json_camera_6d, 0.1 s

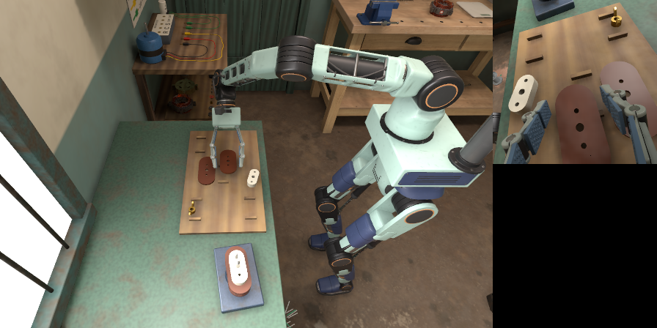R -63 -7 1017, 3 100 3, -100 3 -6, 75. Base. Camera 814, 3 -65 -76
{"arm": {"position": [-0.063, -0.007, 1.017], "rotation": [0.058, 0.027, -0.998, -0.998, 0.032, -0.057], "gripper": 0.075}, "base": [0.000, 0.000, 0.000]}

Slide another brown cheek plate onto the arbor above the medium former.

{"arm": {"position": [-0.063, -0.008, 1.017], "rotation": [0.057, 0.027, -0.998, -0.998, 0.033, -0.056], "gripper": 0.078}, "base": [0.000, 0.000, 0.000]}
